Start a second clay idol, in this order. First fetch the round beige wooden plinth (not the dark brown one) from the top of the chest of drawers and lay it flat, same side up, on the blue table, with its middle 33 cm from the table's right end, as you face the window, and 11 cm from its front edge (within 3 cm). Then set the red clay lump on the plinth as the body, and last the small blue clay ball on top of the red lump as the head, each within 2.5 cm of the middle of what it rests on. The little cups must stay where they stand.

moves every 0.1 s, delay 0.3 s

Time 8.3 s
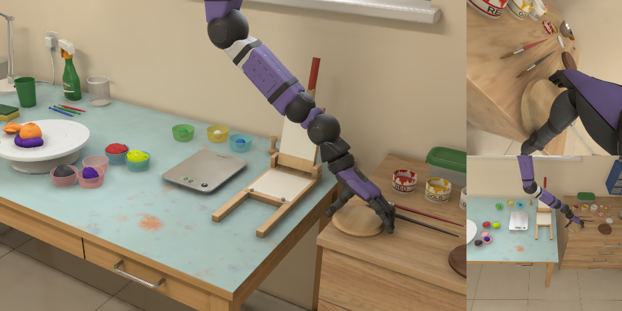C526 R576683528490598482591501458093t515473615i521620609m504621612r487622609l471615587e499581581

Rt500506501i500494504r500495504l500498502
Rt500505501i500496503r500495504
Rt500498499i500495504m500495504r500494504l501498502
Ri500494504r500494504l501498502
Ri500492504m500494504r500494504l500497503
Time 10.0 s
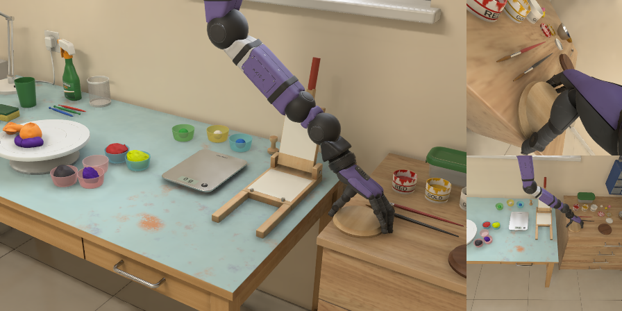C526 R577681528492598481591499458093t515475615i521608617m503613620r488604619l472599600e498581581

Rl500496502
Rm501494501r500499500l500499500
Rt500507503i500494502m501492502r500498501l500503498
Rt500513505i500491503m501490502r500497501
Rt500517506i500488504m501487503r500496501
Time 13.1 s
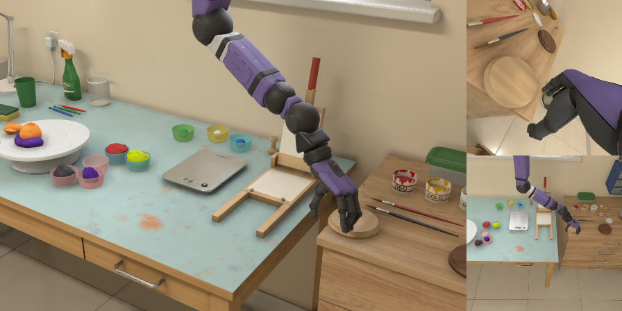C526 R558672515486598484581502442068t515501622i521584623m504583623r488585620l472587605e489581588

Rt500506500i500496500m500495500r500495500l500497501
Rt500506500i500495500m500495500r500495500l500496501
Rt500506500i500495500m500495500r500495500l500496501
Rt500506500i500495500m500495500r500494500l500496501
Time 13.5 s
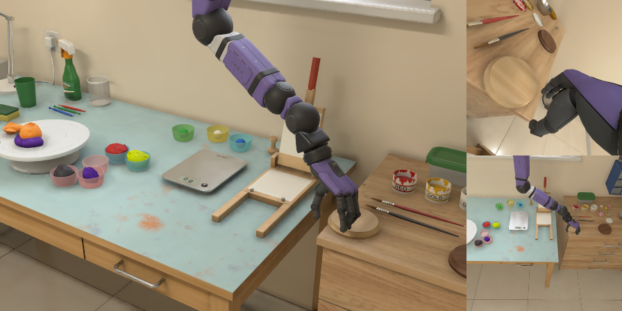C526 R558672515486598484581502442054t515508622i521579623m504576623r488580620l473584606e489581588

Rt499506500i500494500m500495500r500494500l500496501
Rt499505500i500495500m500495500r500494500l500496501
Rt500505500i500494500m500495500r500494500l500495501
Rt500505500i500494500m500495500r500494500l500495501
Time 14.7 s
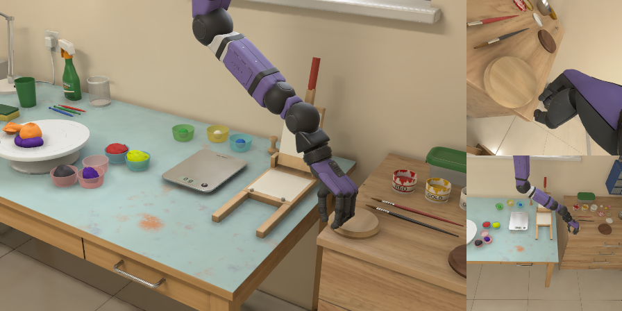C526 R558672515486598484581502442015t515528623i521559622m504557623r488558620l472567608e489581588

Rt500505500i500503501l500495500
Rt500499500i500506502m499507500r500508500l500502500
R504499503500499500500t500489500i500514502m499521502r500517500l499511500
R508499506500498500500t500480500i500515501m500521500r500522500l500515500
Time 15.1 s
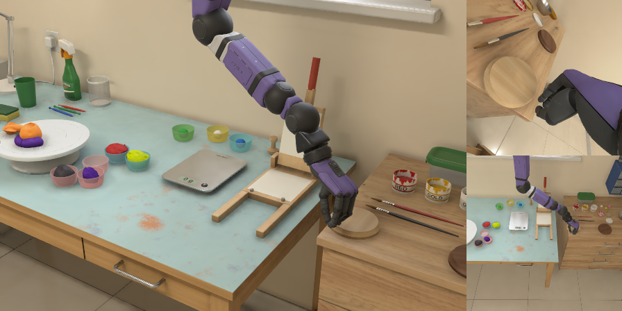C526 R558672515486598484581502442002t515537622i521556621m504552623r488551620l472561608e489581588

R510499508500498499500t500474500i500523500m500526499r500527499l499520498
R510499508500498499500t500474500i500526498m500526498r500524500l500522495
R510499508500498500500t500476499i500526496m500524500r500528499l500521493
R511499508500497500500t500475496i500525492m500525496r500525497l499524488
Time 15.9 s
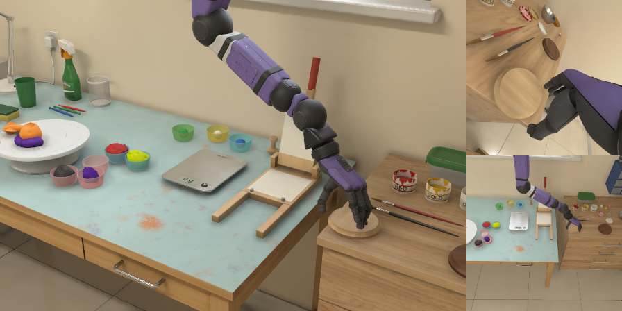C526 R565671520488598484584501446093t515490621i521605618m504605621r487606618l471602598e489581587

R510499507500498499500t500497499r500502498
R511498507500497499500t501498499
R509499507
R509499507500498500500t500499499
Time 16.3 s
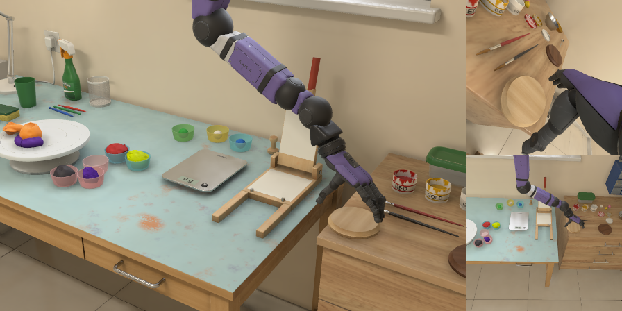C526 R570671524489598482586500449093t515476615i521620609m504621612r487621610l471616587e490581586

R505499505
hold
hold
hold
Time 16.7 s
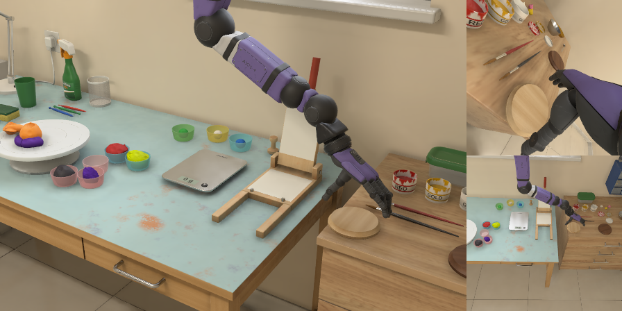C526 R573670527490598482588500452093t515474614i521620609m504621612r487622609l471616587e490581586

R500508499
R500515500500500499500
R500518500
R500519501
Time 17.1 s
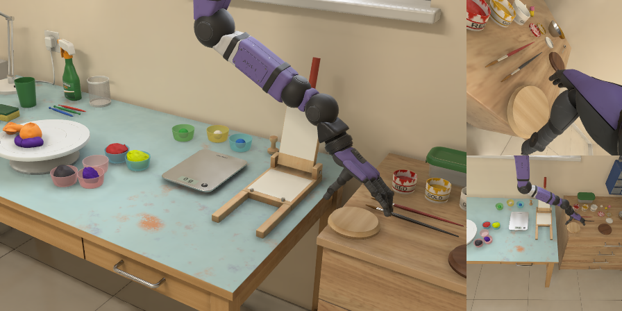C526 R573671526490598482588500452093t515474614i521620609m504621612r487622609l471616587e491581585

R501517500
R500514500499500500500
R500508500
hold
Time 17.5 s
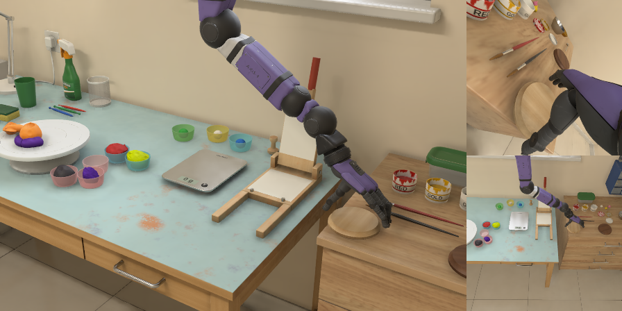C526 R573680526491598482588499452093t515474614i521620609m504621612r487622609l471616587e495581583

hold
R499500500
Rt500501501i500494504m500496503r500496503l501496504
Rt500506502i500493504r500495504l501495505
Ri500494504m500496503r500495504
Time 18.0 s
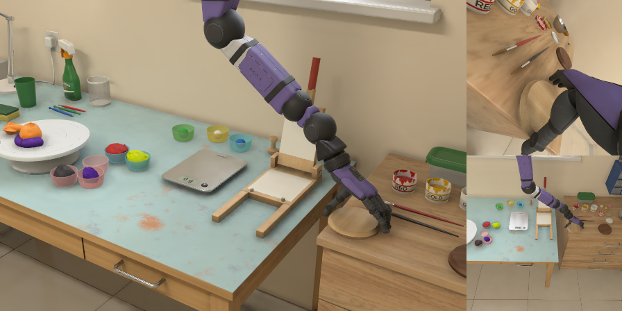C526 R573681526491598481587499452093t515474614i521620609m504621612r487621609l471616587e496581582

Ri500495503m500496503r500495503l500495504
Rt500499500i500496503m500496504r500494504l500496504
Rt500497499i500495503m500495503r500494503l500495503
Ri500501499m500495503r500495503l500495503
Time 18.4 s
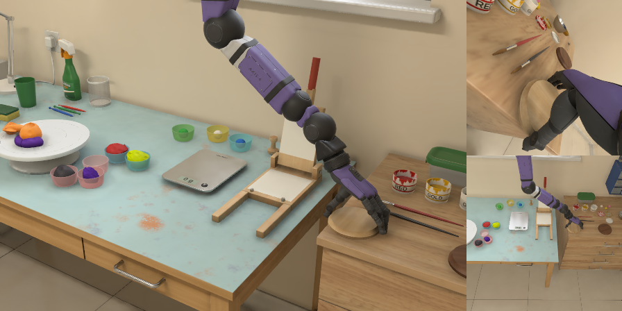C526 R573681526491598481587499452093t515479616i521612614m504616616r487616613l472610592e496581582

Rm500494503r500495503l500495503
Rm500495503l500496503
Rt500504502i500497502m500499500l500498502
Rt500512505i500493504m500497500
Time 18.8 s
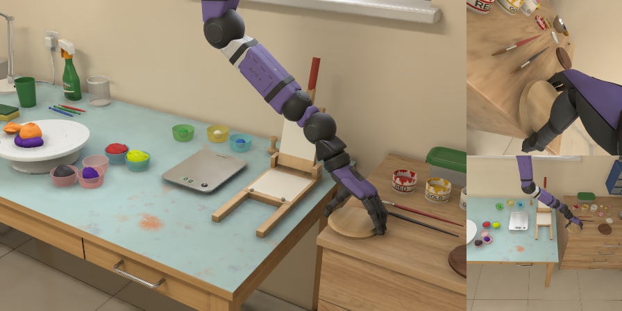C526 R574681526491598481588499452093t515477615i521612614m504611620r487609618l472604596e496581582

Rt500519506i500489504m500494500r500499500
Rt500518505i500490503m500492501
Rt500520504i500486504m500488503r500496501l500499501
Rt500520504i500486505r500497501l500498501
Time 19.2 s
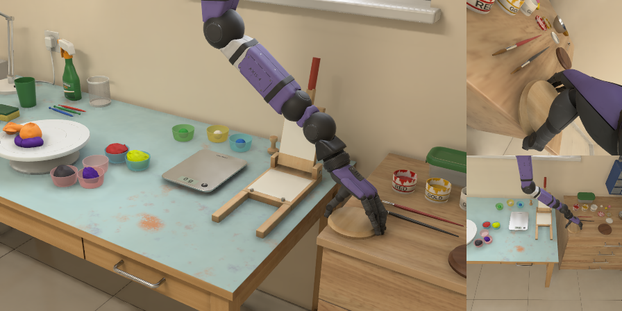C526 R573681526491598481588499452093t515481618i521610616m504611620r487607619l472602598e496581582

Rm501487504
Rt499519504
hold
R500499500
R500496500i499486504r501494502
R501492500
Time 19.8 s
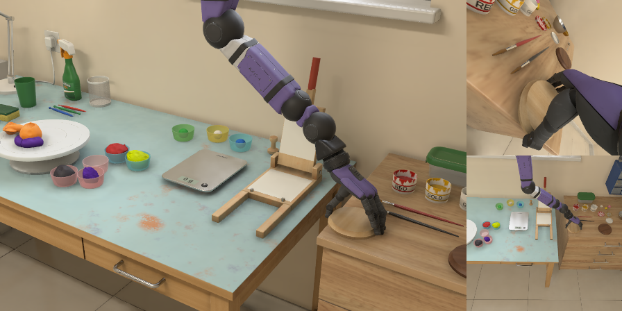C526 R573681526491598481588499452093t516482618i522610616m504610621r487606619l472600599e496581583

R501488499t497518503m500486502
R500486499
R500486500t495518503r501496501
R500490500
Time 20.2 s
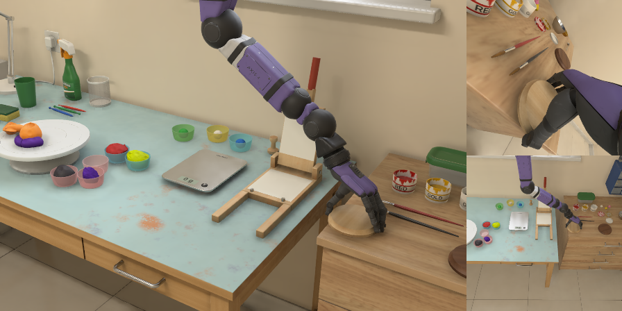C526 R573677526491598481588499452093t517482619i522609616m504610621r487605619l472600599e494582584

R501494500
hold
R500499500
Rt495517503m501486503r501494502
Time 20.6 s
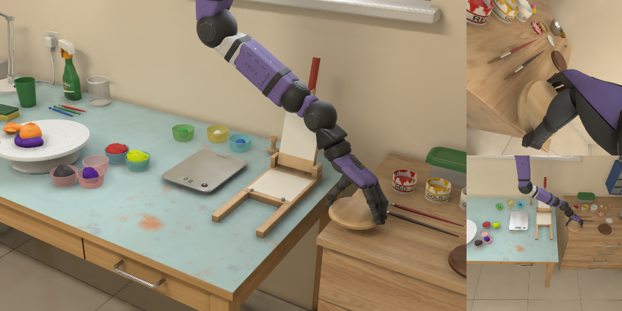C526 R573674526491598481588499452093t516482619i522609616m504610621r487605619l472600599e492581585

hold
hold
B495500500
B486500500
B476500500
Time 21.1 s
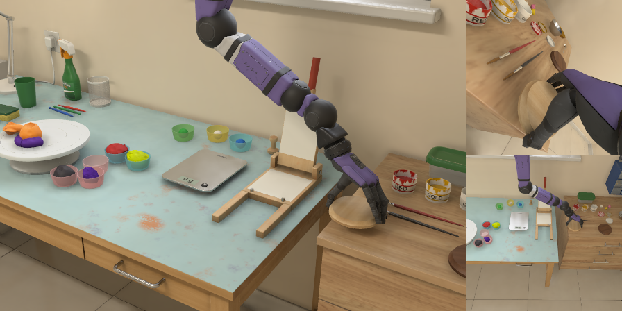C526 R573673526491598481588499452093t515482619i522609616m504610621r487605619l472600599e492581585

Rt496516502i498487504r502495502 B466500500
B457500500
B450500499
R499500500500500499500 B444500499
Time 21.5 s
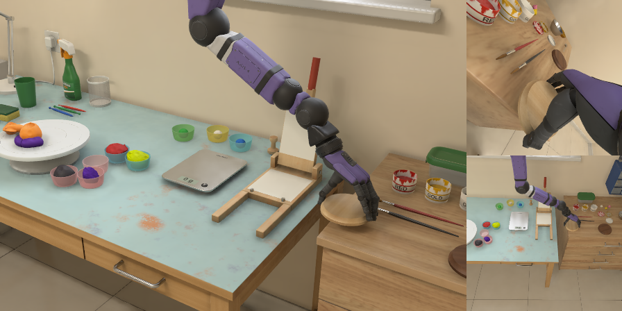C526 R563673533491598481588499452093t515482619i521609616m504610621r488605619l472600599e484581590

R500499500 B439500500
B435500500
Rt496514502i498486504m501485502 B433500499
B433500499
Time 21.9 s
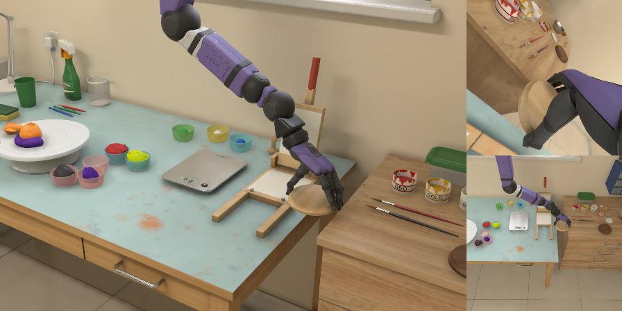C526 R542673546491598481587499451093t515482619i521610616m504611621r488606620l472600599e463581603

B433500500
B435499500
B439499500
B444500499
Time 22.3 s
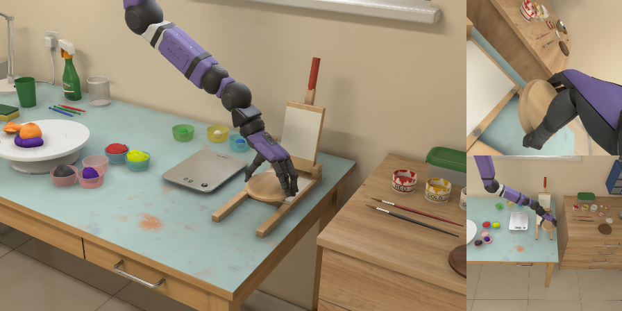C526 R516673562491598481587498451093t515482619i521610616m504610621r488605620l472600599e438581619

B451500499
B458500500
B466500500
B475500500
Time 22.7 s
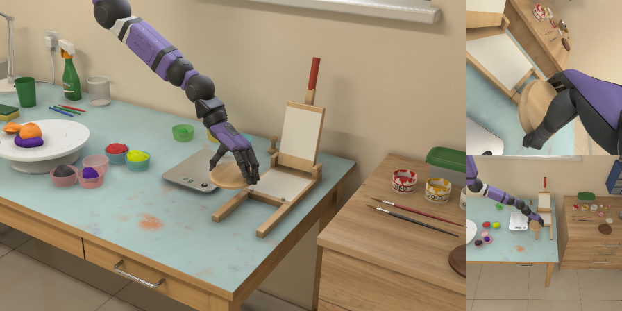C526 R498673573491598481587499451093t515482619i521610616m504610621r488605620l472600599e416581632

B485500500
Rt497514502m501484502
hold
hold
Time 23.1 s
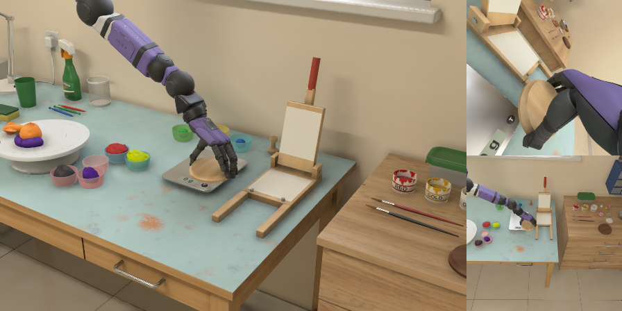C526 R488673579491598481587498451093t515482619i521610616m504610621r488605620l472600599e407581638

hold
hold
R499500499
R493502495500502500500
R485505489500504500500
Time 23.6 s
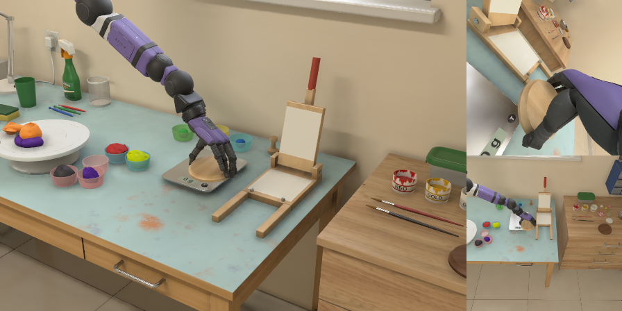C526 R488673579491598481587498451093t516482619i521609616m504610621r488605620l472600599e407581638

R476508483500507501500
R469509478501509501500
R464511474501509501500
R462512472500510501500
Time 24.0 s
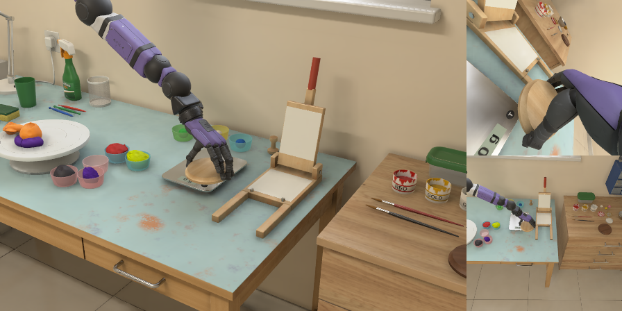C526 R484675575490598482585498448093t516482619i521609616m504610621r488605620l472600599e406581638

R462512471500511501500t496515502m500483503r502494502
R461512471500511501500
R461512471500510501500
R463512473500510501500
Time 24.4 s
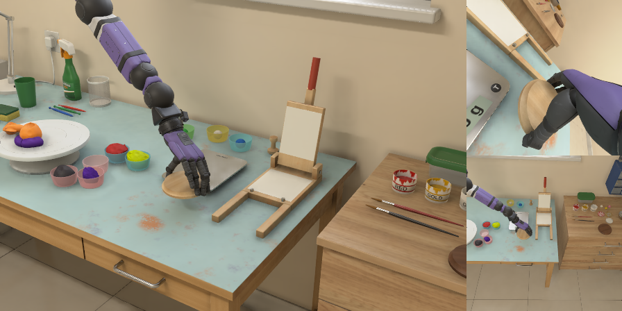C526 R468680564487598485576500435093t516482619i521609616m504610621r488605620l472600599e407581638

R469514477500509501500
R476517482500507500500
R487517490
R495515496500501501500
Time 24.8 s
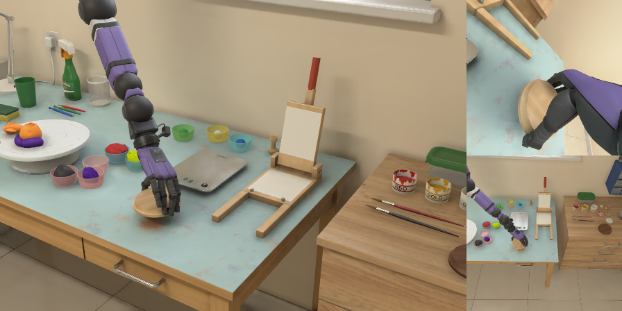C526 R452686552483598487565501424093t516482619i521609616m504610621r488605620l472600599e411581632

R500509500
hold
hold
hold
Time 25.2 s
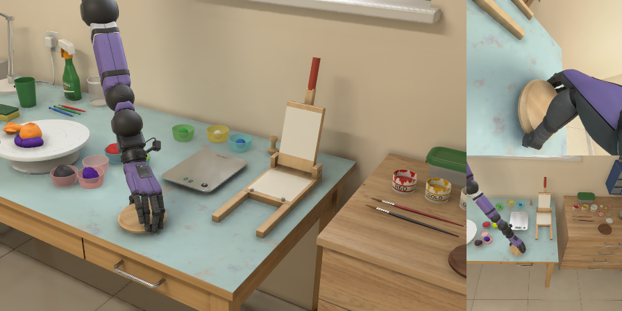C526 R447693548482598488562502421093t516482619i521609616m504610621r488605620l472600599e414581625

hold
Rt495515503i499486505m502483503r502493502
R500501501
hold
R500501501
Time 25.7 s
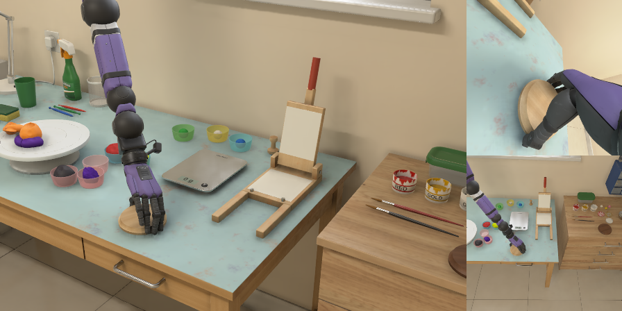C526 R447693548482598488562502421093t516482619i521609616m504610621r488605620l472600599e414581625

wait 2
R500502501t499508502i499494502m500492502r501497501
R500502500501500500500t501500500i500501500m500501500r500501500
Rt500499499i500501499m500501499r500502499l500502499
R500501500t499497498i500502498m501502498r500501499l500503498
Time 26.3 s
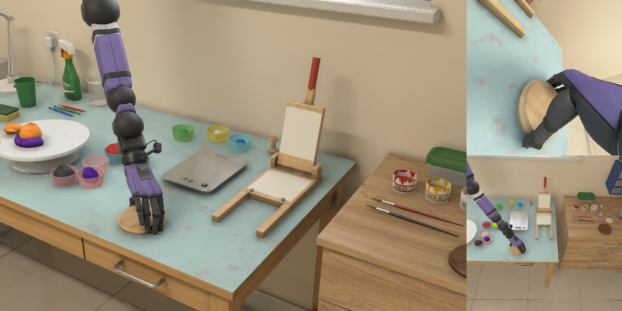C526 R447693548483598488562501421093t516481619i521609616m504610622r488605620l472600599e414581625

Rt500496497i500505497m501503498r500503498l500504497
Rt503494496i500508494m500507494r500513492l500509494
Rt498496497i500507494m500508493r500512492l500510493
Rt498498499i500503497m500505496r500507495l500509493
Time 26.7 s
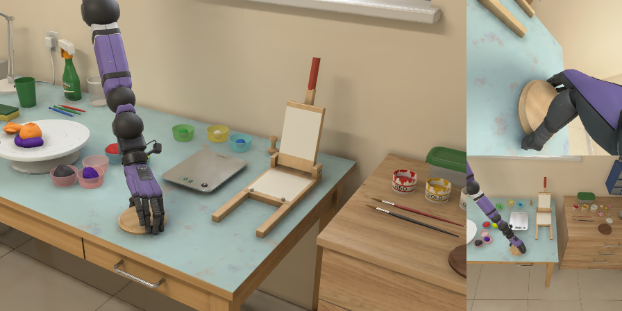C526 R447693548483598488562502421093t516478617i521613615m504613620r488608619l472603597e414581625

Ri500500499r500502498
Rt499498499i500499500r500501499
R500494500m500499500
R501484501
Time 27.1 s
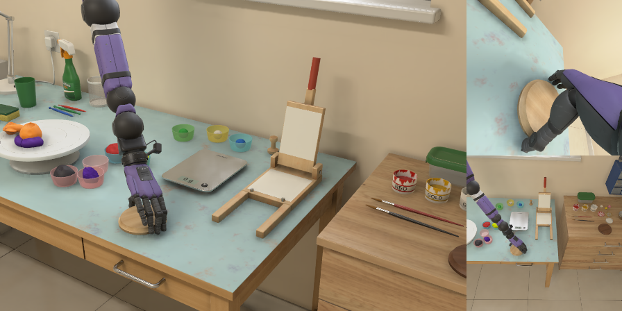C526 R447693548483598489562502421093t515475615i521619610m504620614r488619611l472614589e414581625

R504476508501502499500
R509471518501504498500
R515474529502506497500
R521483539503508496500
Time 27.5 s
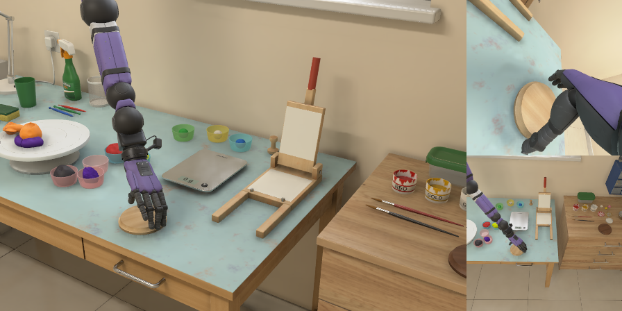C526 R448687549483598489561502421093t515475615i521618610m504619614r488620611l471614589e411581632

R525489544503509495500
R526491547504510495500
R525491546504510495500
R525490545503509495500
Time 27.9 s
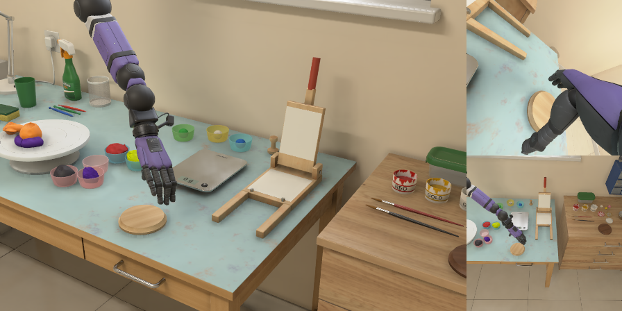C526 R456678565488599495552502414093t515475615i521618610m504619614r488620611l471614589e402581644

R524491544504509496500
R523493540504508496500
R519494533503507497500
R513496525502505498500
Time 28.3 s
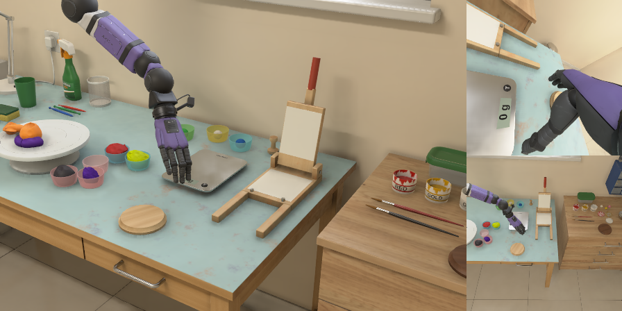C526 R466674585494600501538503408093t515475615i521618610m504619614r488620611l471614589e395580641

R509497515502503498500
R504499506
hold
R500500500
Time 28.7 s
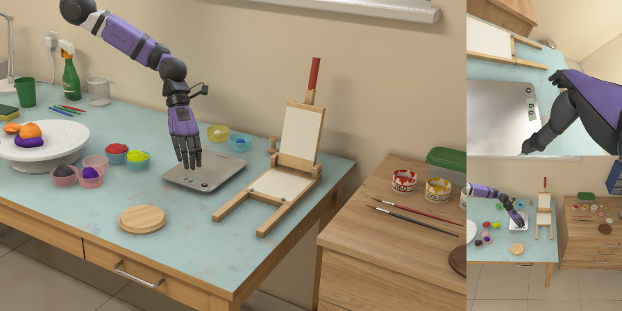C526 R473672596499600504531505405093t515475615i521618610m504619614r488620611l471614589e396581637

hold
Rt500501500i500499501m500499500
Rt500503502i498496503m499485504r500493503l500499501
Rt502508505i496491507m500452502r499463508l500485510
Rt500512506i495488507m501432485r501434495l504451514
Rt499512505i496489505m502438470r503427471l508429494
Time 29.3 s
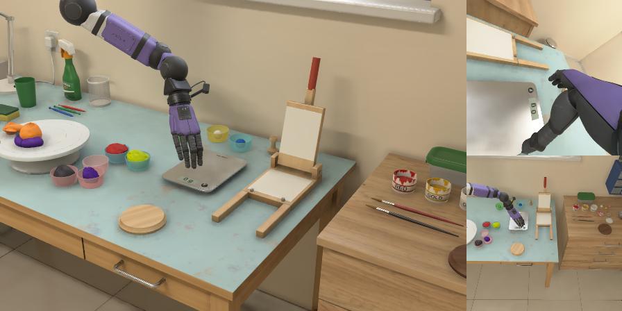C526 R473672597499600505531505405093t515476615i521618610m504618614r488620611l471614589e396581637

Rt501507503r503452466l509439472
Rr502480475l506468473
Rt500501500m501496494r501493487l503492485
Rl501499497
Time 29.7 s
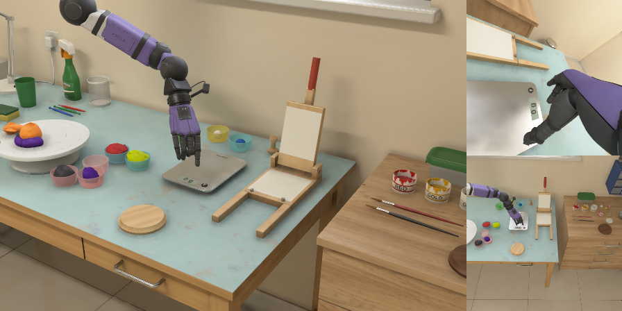C526 R473672597499600505531505405071t515488622i516605618m505544597r489544599l477552597e396581637

Rr501499497l501499498
Rr501499497l501499498 B498500500
Rl501499497 B490500500
Rl501499498 B478500500
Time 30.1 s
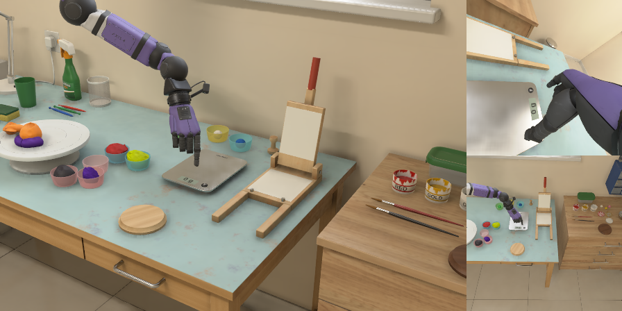C526 R473672597499600505531505405065t515490622i515603618m506537587r491532581l480533574e396581637

Rl501500498 B466500500
B455500500
B447499500
B441499500
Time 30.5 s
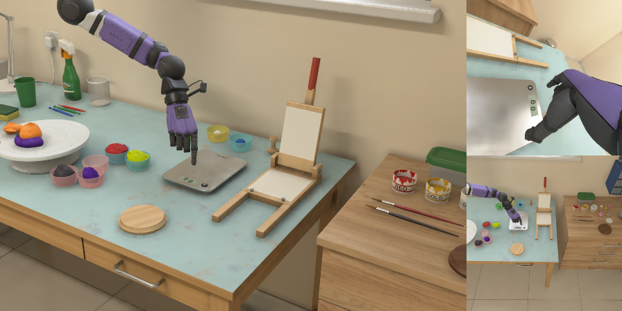C526 R466672601499600505531505405064t515490622i515603618m506536587r492531579l481532571e389581642

B437500501
B436500501
B437500500
B442500500
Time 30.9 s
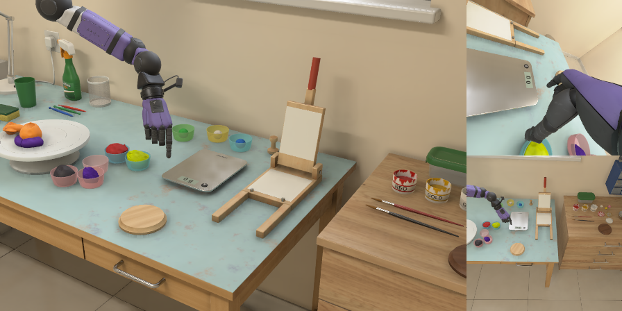C526 R444672615499600505531505405064t515490622i515603618m506536587r492531579l482533570e367581655

B448499500
B456500500
B466500500
B478500500
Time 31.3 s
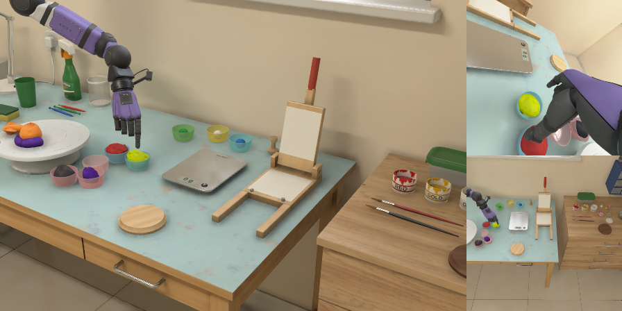C526 R422672628499600505531505405064t515490622i515603618m506536587r492531579l482533570e345581669

B491500500
hold
hold
hold
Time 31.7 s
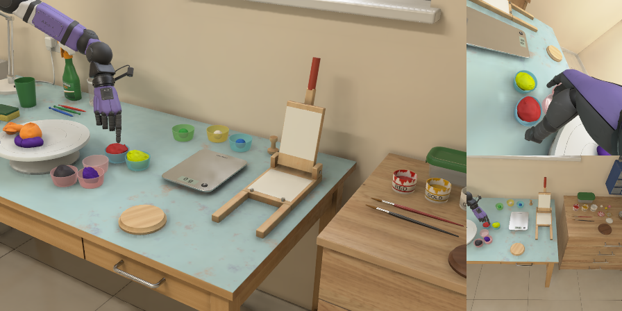C526 R413672634499600505531505405064t515490622i515603618m506536587r492531579l482533570e336581675

hold
hold
hold
hold
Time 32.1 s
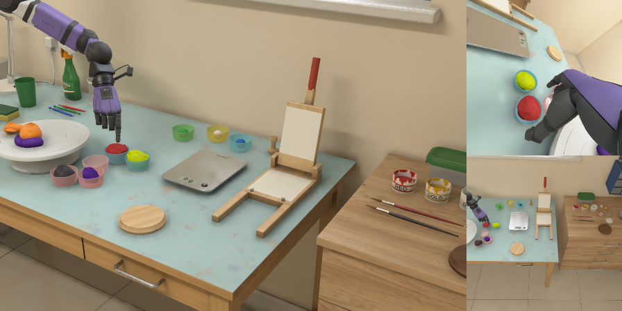C526 R413672634499600505531505405064t515490622i515603618m506536587r492531579l482533570e336581674

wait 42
R500501500499497501500t500504500i500493501
R501502500497493502500t500512500i500482496
R501503501496489503500t500512500
R501504501495486504500t500510499
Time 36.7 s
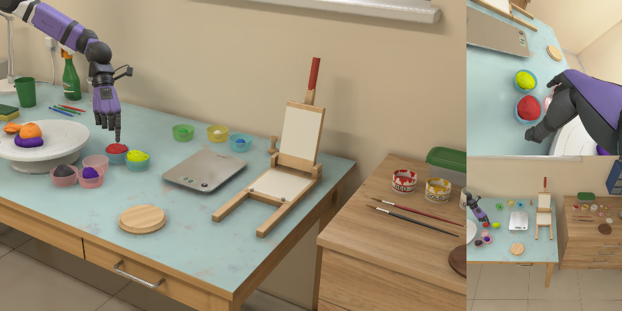C526 R413672634499600505531505405064t515490622i515603618m506536587r492531579l482533570e336581674

R500504501495485505500t500509492
R501504502494484505500t500504496
R501505502494483505500t500502496
R501505502494483505500t499502497
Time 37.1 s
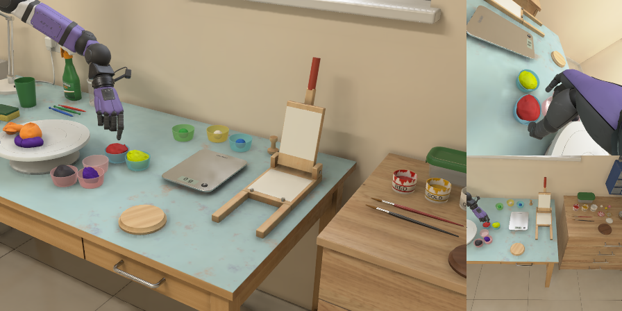C526 R413673634493600498548501412042t515504621i515586614m506536587r492531579l482533570e336581674

R501505501494484505500
R500505501494484505500t500501497
R500505501494484505500
R500505501494483505500
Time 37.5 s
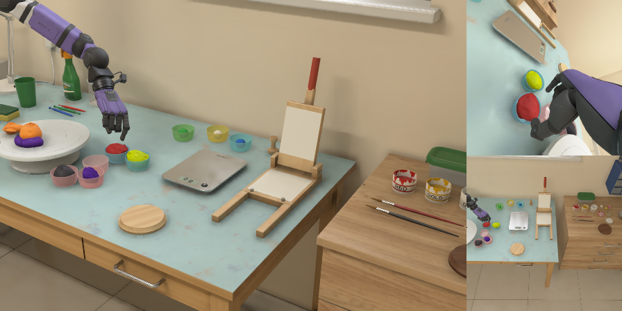C526 R414676634487598484571498429036t515510615i515585614m506536587r492531579l482533570e335580674

R501505501494483505500
R500505501494484505500
R500504502495485505500
R500504501495487504500
